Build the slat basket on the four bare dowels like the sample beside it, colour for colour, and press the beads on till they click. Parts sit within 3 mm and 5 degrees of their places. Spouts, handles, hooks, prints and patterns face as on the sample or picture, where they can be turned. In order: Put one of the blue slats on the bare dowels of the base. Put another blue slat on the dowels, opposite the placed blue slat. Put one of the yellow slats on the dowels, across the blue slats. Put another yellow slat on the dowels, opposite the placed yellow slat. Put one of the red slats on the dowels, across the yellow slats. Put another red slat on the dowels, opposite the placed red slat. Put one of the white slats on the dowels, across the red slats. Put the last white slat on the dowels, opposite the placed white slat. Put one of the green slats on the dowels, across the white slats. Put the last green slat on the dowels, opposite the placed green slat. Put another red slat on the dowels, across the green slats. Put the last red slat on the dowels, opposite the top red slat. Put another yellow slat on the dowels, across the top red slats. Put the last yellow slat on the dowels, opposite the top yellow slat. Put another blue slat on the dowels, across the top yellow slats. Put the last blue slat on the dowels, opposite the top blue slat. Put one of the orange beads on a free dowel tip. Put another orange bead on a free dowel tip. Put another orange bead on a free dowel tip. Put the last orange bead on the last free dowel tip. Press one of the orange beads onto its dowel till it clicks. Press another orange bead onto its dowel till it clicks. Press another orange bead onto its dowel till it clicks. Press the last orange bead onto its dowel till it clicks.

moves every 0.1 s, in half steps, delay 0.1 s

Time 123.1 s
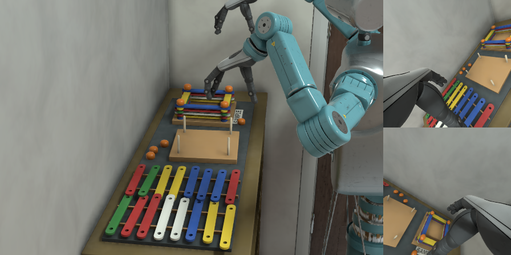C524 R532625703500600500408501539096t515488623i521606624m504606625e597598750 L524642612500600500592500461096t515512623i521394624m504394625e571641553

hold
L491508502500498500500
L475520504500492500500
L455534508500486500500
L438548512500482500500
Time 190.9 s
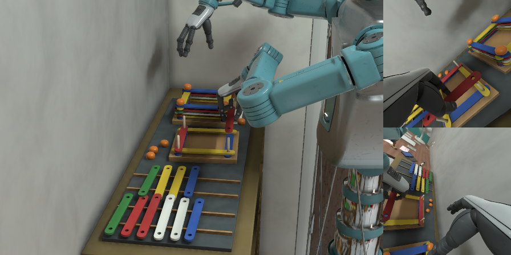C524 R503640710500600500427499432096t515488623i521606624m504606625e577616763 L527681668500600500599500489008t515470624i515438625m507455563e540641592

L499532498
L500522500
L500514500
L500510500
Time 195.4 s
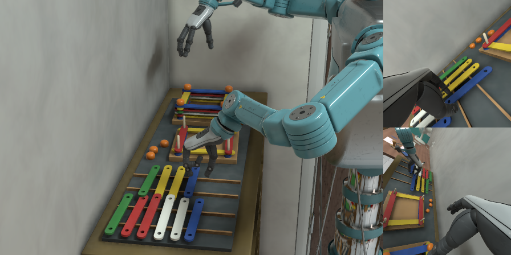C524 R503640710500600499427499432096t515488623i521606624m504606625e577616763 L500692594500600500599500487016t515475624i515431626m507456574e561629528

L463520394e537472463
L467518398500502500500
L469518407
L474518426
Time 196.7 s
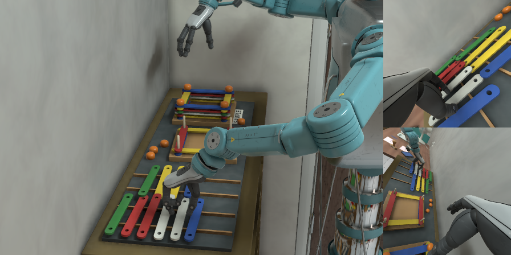C524 R503640710500600500427499432096t515488623i521606624m504606625e577616763 L490700566500600500599500486014t515474624i516434625m507456574e568625521

L498510501t500497500i500502500
L500508500t501493499i501507499m500500498
L500506500t500500501i500501500m500500501
Li499498500m500500501
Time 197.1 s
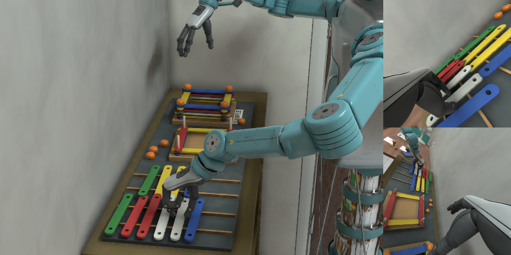C524 R503640710500600500427499432096t515488623i521606624m504606625e577616763 L490701566500600500599500486006t516469624i516439624m506456573e568625521

Li499495501
hold
hold
L508500501t500503499i500497500
L514500499
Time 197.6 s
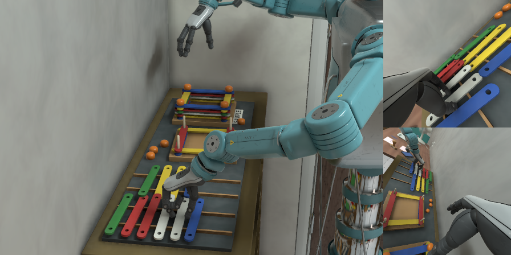C524 R503640710500600500427499432096t515488623i521606624m504606625e577616763 L490701566500600500599500486012t515472625i515435625m506456575e568625521

L514500499
L509500498t500501500
L500502500
L493504501
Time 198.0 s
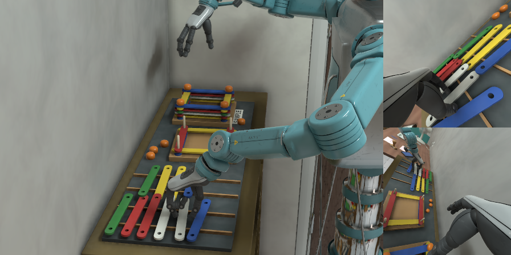C524 R503640710500600500427499432096t515488623i521606624m504606625e577616763 L493701566500600500599500486015t515475624i516432625m506456575e570625520

L493508501
L497510500
hold
hold
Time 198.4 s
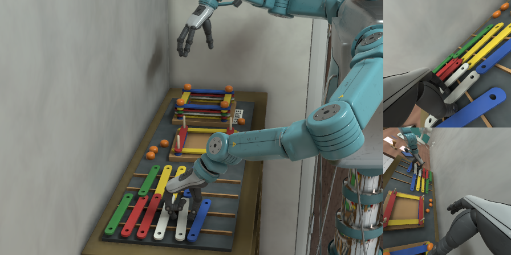C524 R503640710500600500427500432096t515488623i521606624m504606625e577616763 L492703566500600500599500486015t515475624i516432625m506456575e569626521

hold
L500500500501492502500t500495500i499504500
L500500500501486502500
L503502500500490500500i500505500
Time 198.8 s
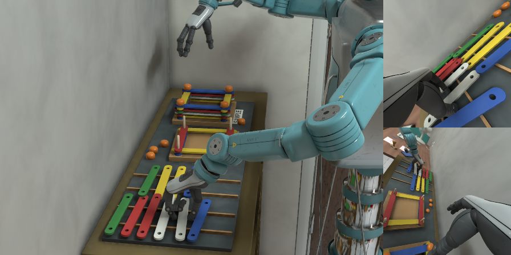C524 R503640710500600500427499432096t515488623i521606624m504606625e577616763 L492703566499600500599501490013t515473624i515434625m506456575e569627521

L501500502500496500500t500496500i500505500
L500500500t501498499i501504499
Lt501492498i501509497m500500497
L498500494t501486496i502514495
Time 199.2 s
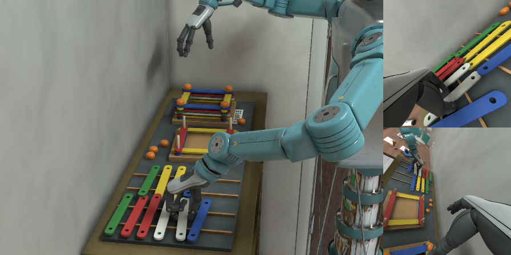C524 R503640710500600500427499432096t515488623i521606624m504606625e577616763 L492703566499600500600501493009t515471624i515436626m506456574e569627521

L498500488t501485495i502514495m500500497
L499500486t501484495m500500497
L500498487i502514496m500500497
L501484494m500500497
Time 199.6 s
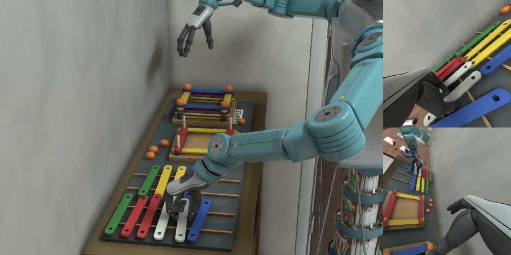C524 R503640710500600500427499432096t515488623i521606624m504606625e577616763 L491703564499600500600501493008t515470624i515438625m506456570e570626521

L500468503500504500500m500500497
L503464526500514500500
L508468548500524500500m500500497
L509474562500532500500e485490507
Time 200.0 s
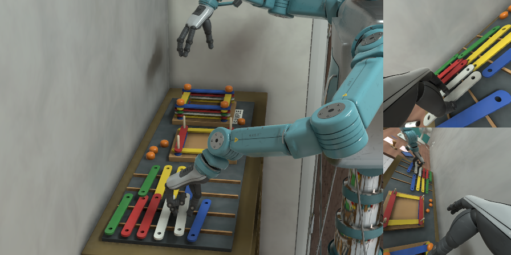C524 R503640710500600500427499432096t515488623i521606624m504606625e577616763 L492697567499600500599501486008t515469624i515437625m506456567e570624520

L510482566499536498500m500500497e482494509
L510486569500536500500e477496513
L510488569502536499500m500499498
L510486569502536499500
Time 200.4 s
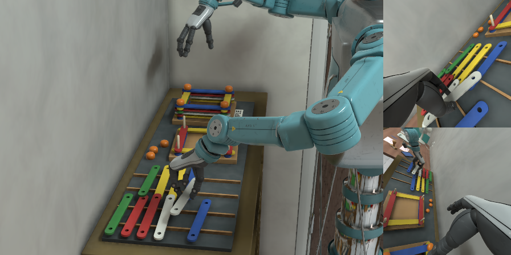C524 R503640710500600500427500432096t515488623i521606624m504606625e577616763 L494693581499600500592501462008t515469624i515437625m506456564e565623523

L511486568500536500500
L512488570500536500500
L511488568500536500500
L510486569500536500500
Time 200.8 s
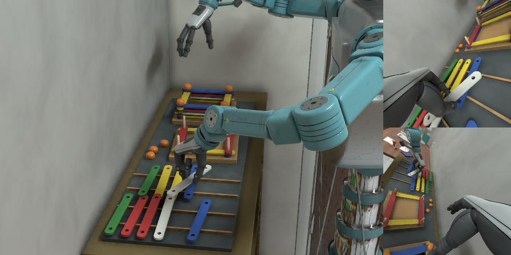C524 R503640710500600500427500432096t515488623i521606624m504606625e577616763 L497691596499600500579501438008t515469624i515437625m506455563e560623527

L510486569502536499500
L511486568502536499500
L511486568500536500500
L510488569500536500500e463498540
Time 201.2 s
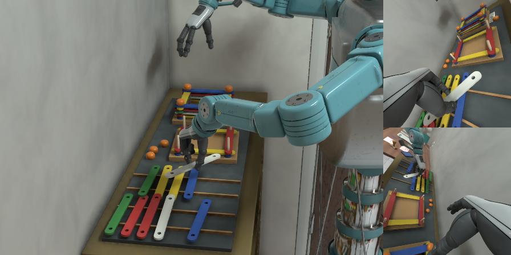C524 R503640710500600500427500432096t515488623i521606624m504606625e577616763 L499688610500600500560500420008t515469624i515437625m506455563e553624534

L510486569500536500500e463494543
L511486568500536500500
L511486568500536500500
L510488569502536499500
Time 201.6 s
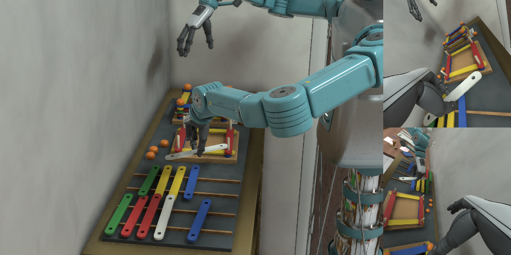C524 R503640710500600500427500432096t515488623i521606624m504606625e577616763 L502685625500600500536500407008t515469624i515437625m506455563e545623544

L510488569500536500500
L511486568500536500500
L510486566500536500500
L509488562501532502500
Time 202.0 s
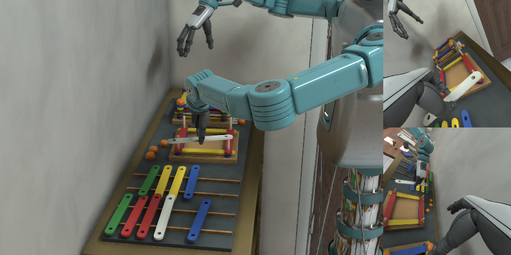C524 R503640710500600500427500432096t515488623i521606624m504606625e577616763 L504682640500600500510500400008t515469624i515437625m506455563e539625556

L510490557501528502500
L507496541500522500500e484498544
L503500526500514500500
L502502512500506500500
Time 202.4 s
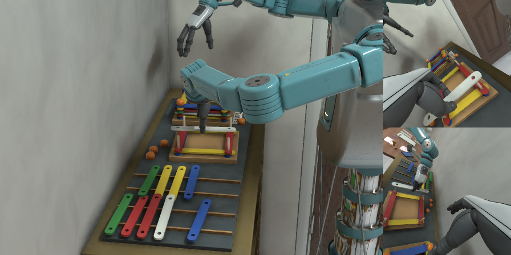C524 R503641710500600500427500432096t515488623i521606624m504606625e577616763 L506680650500600500491500400008t515469624i515437625m506455563e536625566

hold
hold
hold
L497520500
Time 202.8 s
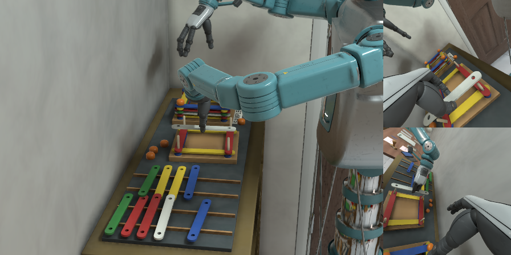C524 R503640710500600500427499432096t515488623i521606624m504606625e577616763 L506681651500600500489500401008t515469624i515437625m506455563e536625566

L496536498
L497532497
L499518498
L500514500
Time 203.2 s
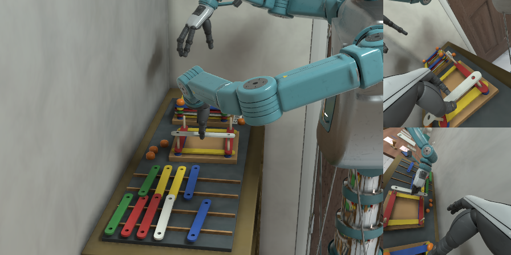C524 R503640710500600500427500432096t515488623i521606624m504606625e577616763 L506687651500600500489500401008t515469624i515437625m506455563e537628567

L500512500
hold
L500502500t502486496m500500499
hold
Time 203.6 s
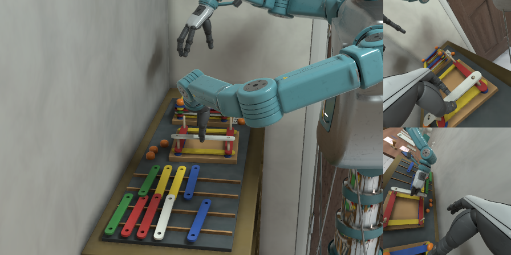C524 R503640710500600500427499432096t515488623i521606624m504606625e577616763 L506688651500600500489500401008t515470624i515437625m506455563e537629567

hold
L500522500
L500542500
L500542500
L500530500
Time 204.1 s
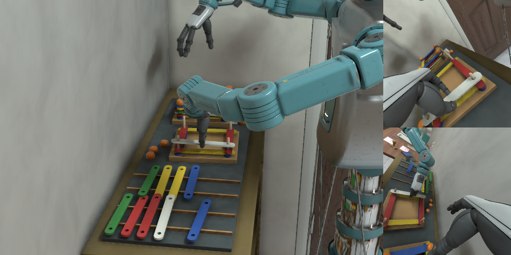C524 R503640710500600500427500432096t515488623i521606624m504606625e577616763 L506695651500600500489500401008t515470624i515437625m506455562e538633568

L500516500
L500506500
hold
hold
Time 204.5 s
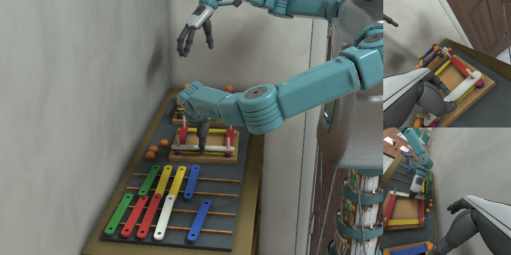C524 R503640710500600500427499432096t515488623i521606624m504606625e577616763 L506697651500600500489500401008t515470624i515437625m506455562e538634569

Lt502489497i502511496
Lt501496499i501504499
Lt500501500i500499500
Lt500501500i500499500
Lt500502500i500498500
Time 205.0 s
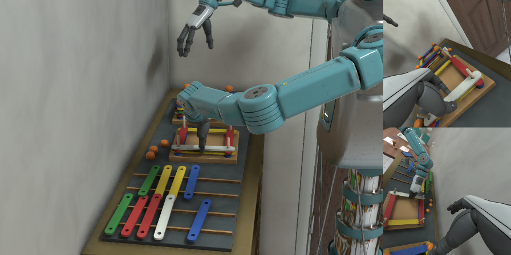C524 R503640710500600500427499432096t515488623i521606624m504606625e577616763 L506697651500600500489500401011t516471624i515436625m506455562e538634569

Lt500502500i500498500
Lt500503500i500497500
Li500497500m500501502
Lm500501506
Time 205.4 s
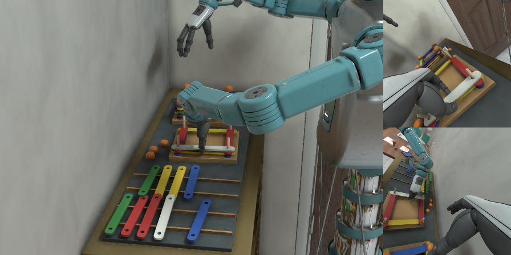C524 R503640710500600500427499432096t515488623i521606624m504606625e577616763 L506697651500600500489500401014t515473624i515433625m506455562e538634569

hold
L500496500m500500506
L500478497m500500502
L498460491500496500500m500500502e495472484
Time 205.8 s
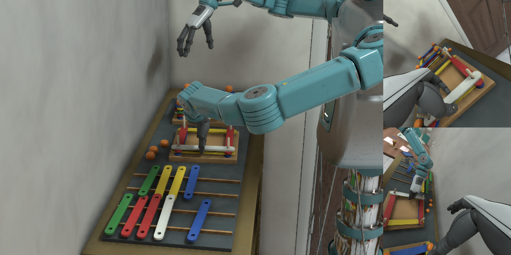C524 R503640710500600500427499432096t515488623i521606624m504606625e577616763 L506696651500600500489500401016t515474624i515431625m506456569e538633568

L489466468500482500500m500500502
L485484443500470497500
L482500430500464497500m500500502
L481504428502464499500m500500502
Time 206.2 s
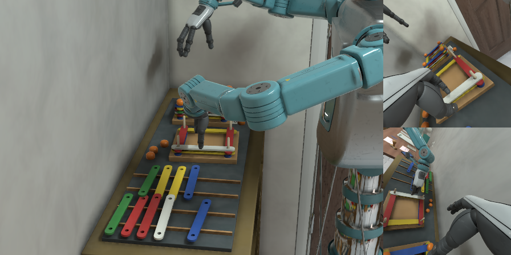C524 R503640710500600500427499432096t515488623i521606624m504606625e577616763 L503690642501600500504500400016t515474624i515431626m506456571e540629557

L479506429500464500500m500500502
L480506431499462498500m500500502e524486447
L480506431500462497500m500500502e524486450
L479504429502464499500e526490453
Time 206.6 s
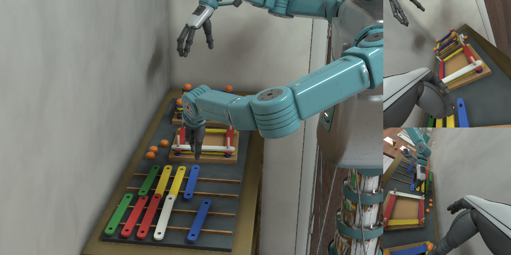C524 R503640710500600499427499432096t515488623i521606624m504606625e577616763 L499692627501600501532500405016t515474624i515431626m506456573e545627546

L481506428500464500500e528492455
L481506428500464500500
L479506429500464500500
L480506431502462499500
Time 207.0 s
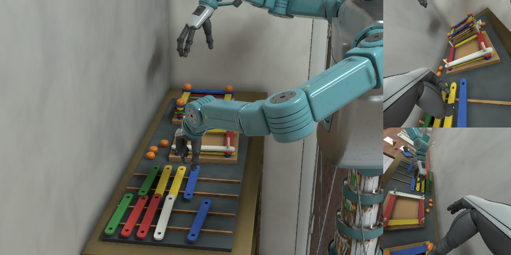C524 R503640710500600500427499432096t515488623i521606624m504606625e577616763 L495693612502600502556501417015t515474624i515431625m506457574e551625536

L480506431502462499500
L481506428500464500500
L481506428500464500500
L482506430500464500500
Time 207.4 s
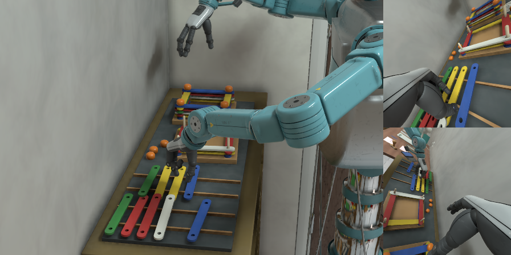C524 R503640710500600500427499432096t515488623i521606624m504606625e577616763 L490694597501600503576501435015t515474624i515431625m506457574e557625530

L482506430500464500500
L479506429500462500500
L479506429500462500500e517496486
L482506430500464500500e517494486
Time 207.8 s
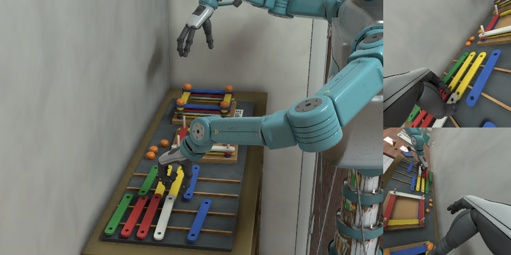C524 R503640710500600500427499432096t515488623i521606624m504606625e577616763 L486695582501600504591501459015t515474624i515431625m506457574e561625526

L483506434500466500500e512496490
L485508443500470500500
L487510459500478500500
L493514475500488500500
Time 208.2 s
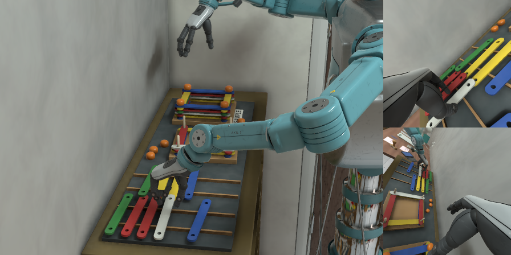C524 R503640710500600500427499432096t515488623i521606624m504606625e577616763 L482697569500600505598501481015t515474624i515431625m506457574e563624524

L497512490500494500500
hold
L500500500
hold
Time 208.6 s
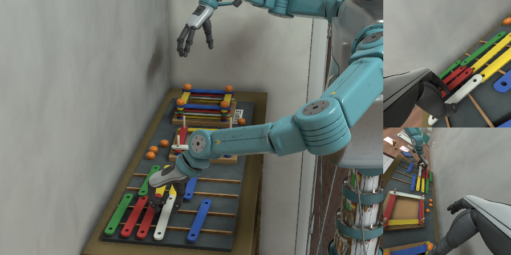C524 R503640710500600500427500432096t515488623i521606624m504606625e577616763 L481699567500600505599501485015t515474624i515431625m506457574e563625525

L500502500
L501510502
L501516502498502501500
L502514499
L502508499
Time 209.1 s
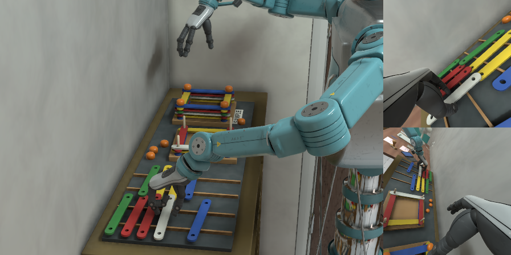C524 R503640710500600500427499432096t515488623i521606624m504606625e577616763 L482701567499600504599501484015t515474624i515431625m506457574e563626525

L504504499
L508502501
L507500499
L504500499
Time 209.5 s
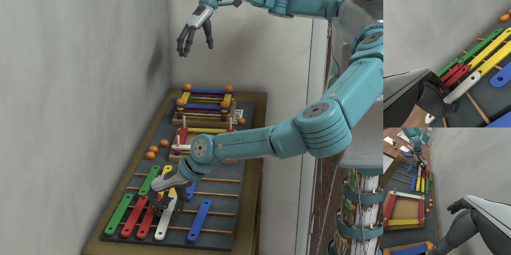C524 R503640710500600500427499432096t515488623i521606624m504606625e577616763 L483702567499600504599502484015t515474624i515431626m506457574e564626524

L500502500
L496504501
L494506502
L497506500
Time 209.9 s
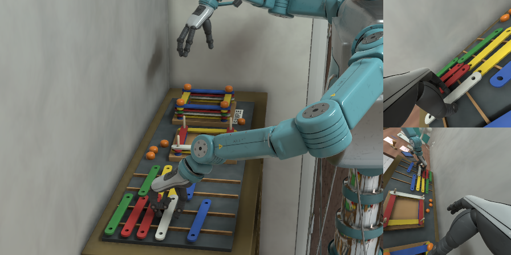C524 R503640710500600500427500432096t515488623i521606624m504606625e577616763 L482702567499600504599501484015t515474624i515431625m506457574e563627525

L500504500
hold
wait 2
Lt500496500i500505500
hold
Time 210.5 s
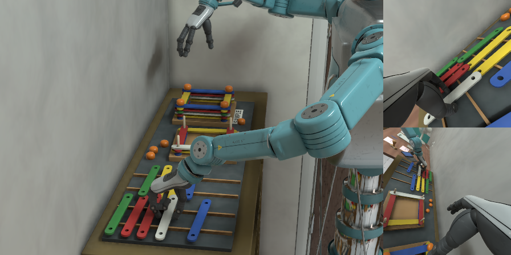C524 R503640710500600500427500432096t515488623i521606624m504606625e577616763 L482703567499600504599501484015t515474624i515431626m506457574e563627525

Li500505500
Lt500497501i500506500
Lt500499500i500503499
Lt500493498i501508497m500500498
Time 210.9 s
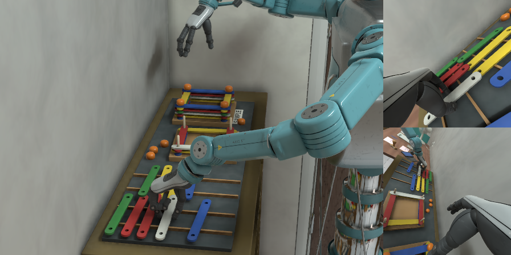C524 R503640710500600500427499432096t515488623i521606624m504606625e577616763 L482703567499600504599501484010t515472625i515436626m506456574e563627525

Lt501487495i502513495m500500497
Lt501484495i502514495
L500492500m500500497
L501474502m500500497
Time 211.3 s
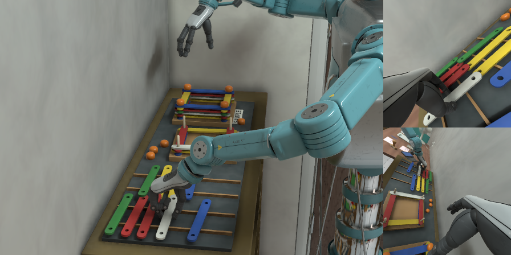C524 R503640710500600500427500432096t515488623i521606624m504606625e577616763 L482703567499600504599501484008t515470624i515438625m506456572e564627525

L504464520500508500500m500500497
L510464554500520500500m500500497
L517470581500530500500
L519478597500534500500m500500497e475494517
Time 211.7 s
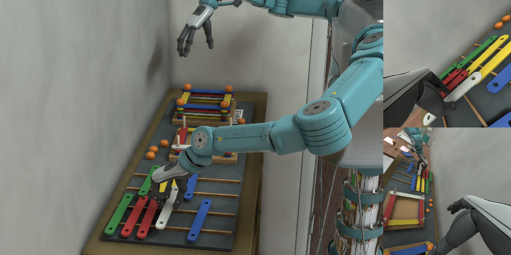C524 R503640710500600500427500432096t515488623i521606624m504606625e577616763 L484696574500600504597502475008t515470624i515438625m507456568e562625525

L522482603500536500500
L523486605499538498500m500500497
L524486604499538498500
L522486603500538500500m500499497
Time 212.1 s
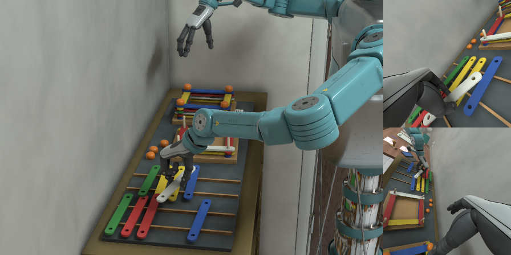C524 R503640710500600500427500432096t515488623i521606624m504606625e577616763 L489692596501600503587501450008t515470624i515438625m507456565e556625531

L522486603500538500500
L522484603500538500500e458496547
L523484605500538500500e457494552
L523484605498538501500e460498558
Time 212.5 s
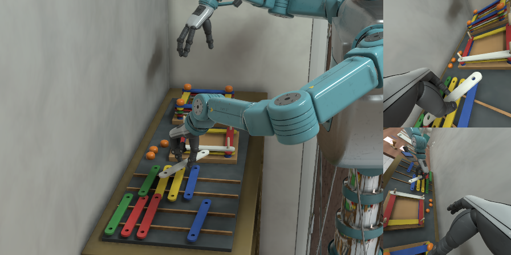C524 R503640710500600500427500432096t515488623i521606624m504606625e577616763 L494689618501600502569501428009t515470624i515438625m507455563e547625542

L523486602498536501500e461500563
L523484602500536500500e461498570
L522486603500538500500e467500573
L522484603501538502500e469500579
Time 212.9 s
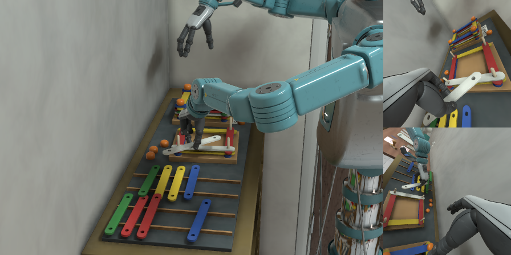C524 R503640710500600500427500432096t515488623i521606624m504606625e577616763 L499686640502600501547500412009t515470624i515438625m507455563e539625557

L522486603501536502500e472500584
L522486603500536500500
L523486605500538500500
L524488604501538502500
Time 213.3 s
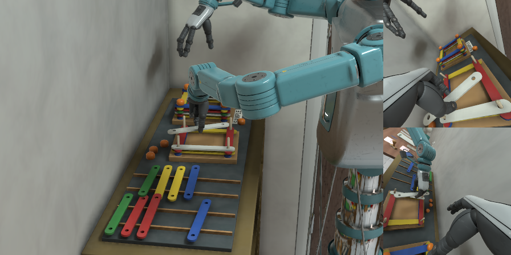C524 R503640710500600500427500432096t515488623i521606624m504606625e577616763 L504683663501600500521500402009t515470624i515438625m507455563e534625576

L522490598501536502500
L519490590500532503500
L515494573500526503500
L512500550500518500500
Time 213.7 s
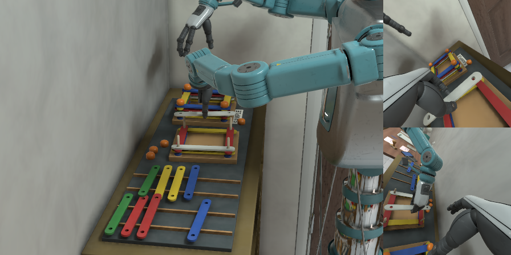C524 R503640710500600500427500432096t515488623i521606624m504606625e577616763 L509680683500600500495500400009t515470624i515438625m507455563e536626596

L506502526500510500500
L502502509501504502500
hold
hold
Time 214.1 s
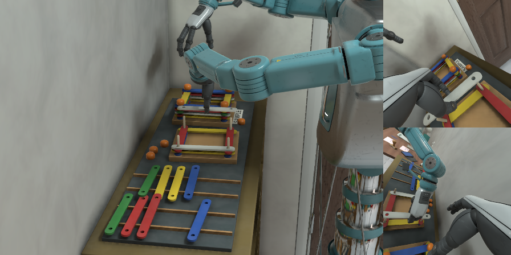C524 R503640710500600500427500432096t515488623i521606624m504606625e577616763 L510681688500600500489500401009t515470624i515438625m507455563e537627601

hold
L498518501500496500500
L500534503497494500500e503506507
L501532502
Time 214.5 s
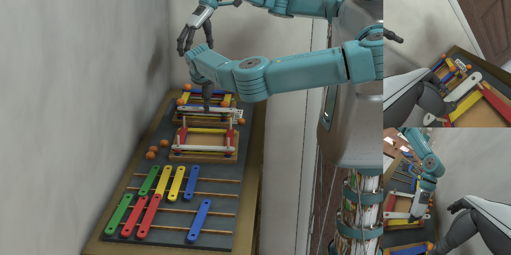C524 R503640710500600500427499432096t515488623i521606624m504606625e577616763 L510683688500600500490500400009t515470624i515438625m507455563e537628601

L500518500
L500514500
L500512500
hold
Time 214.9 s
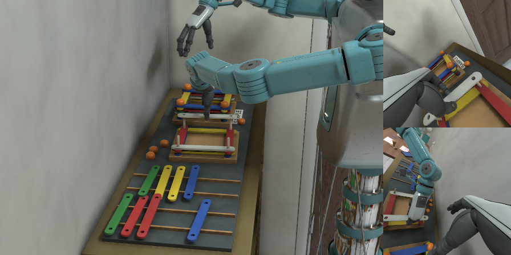C524 R503640710500600500427500432096t515488623i521606624m504606625e577616763 L510688688500600499491499400009t515470624i515438625m507455563e538629602

L500502500
hold
L500500500
L500502500
L500520500
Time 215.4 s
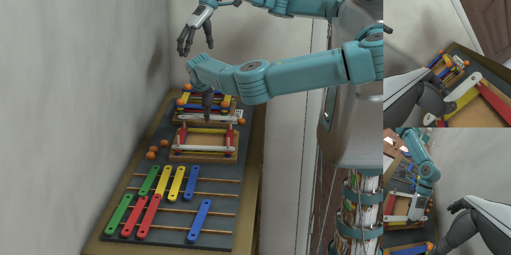C524 R503640710500600500427499432096t515488623i521606624m504606625e577616763 L510688688500600499491499400009t515470624i515438625m507455563e538629602

L500540500
L500542500
L500532500
L500518500
